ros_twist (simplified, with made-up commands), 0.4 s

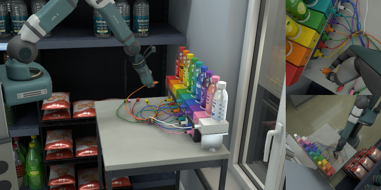R 662 10 129, 64 49 -59, -17 -66 -73, 1, tips 15 36 124, 17 58 125, 7 45 63. Base. Camera -174 -1384 752, 45 80 -39, 87 -48 1

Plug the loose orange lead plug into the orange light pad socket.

twist: {linear: {x: 0.095, y: -0.036, z: -0.032}, angular: {x: 0.02, y: 0.00, z: -0.09}}
gripper: {position: 0.000}
thumb: {thumb_x: -0.001, thumb_y: -0.028, thumb_z: 0.014}
index: {index_x: -0.005, index_y: 0.025, index_z: 0.013}
middle: {middle_x: 0.000, middle_y: 0.000, middle_z: 0.000}
cmd_vel: {linear: {x: 0.000, y: 0.000}, angular: {z: 0.000}}
